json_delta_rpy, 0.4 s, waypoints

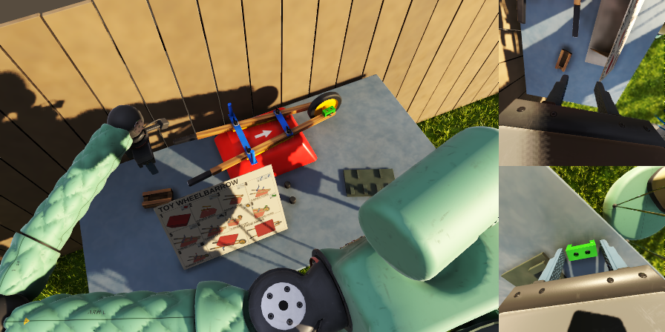R 317 -332 17, 0 0 -100, -80 60 0, 66. L 631 440 402, 0 0 -100, -100 -2 0, 50. Base. Camera -5 283 1303, 49 -11 -87, -35 -93 -8

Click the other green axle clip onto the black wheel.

{"right": {"position": {"x": 0.0, "y": -0.2, "z": 0.5}, "rotation": {"roll": 0.1, "pitch": 0.0, "yaw": 0.3}, "grip": 0.36}, "left": {"position": {"x": -0.3, "y": 0.4, "z": 0.1}, "rotation": {"roll": 0.0, "pitch": -0.1, "yaw": 0.7}}, "base": {"forward": -0.5, "left": 0.2, "turn_left": 0.0}}
